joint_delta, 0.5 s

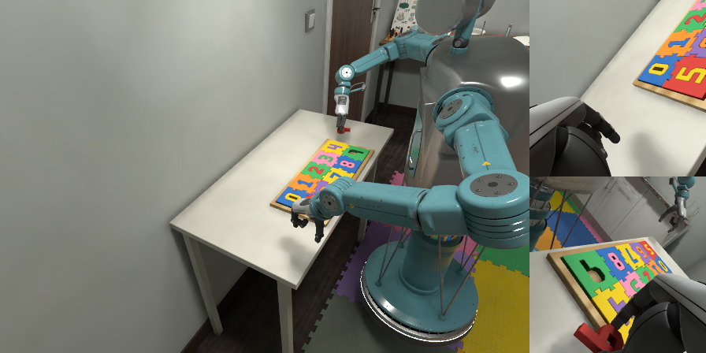R joints 74 73 -85 107 114 -55 -73, 405 -279 60, 0 3 -100, -2 100 3, 18, tips 15 23 125, 15 68 126, 6 43 72. L joints 50 97 -62 124 80 -31 2, 412 379 107, 0 1 -100, -88 48 0, 42, tips 15 -8 124, 15 -86 126, 6 -44 74. Torso joints 236. Base. Camera 285 982 766, 29 -74 -61, -95 -31 -7

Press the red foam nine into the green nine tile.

R464485453736135662999497t500502500i500498500m500500500 L500500500500500500500499t500499500i500499500m500500500 B500500500
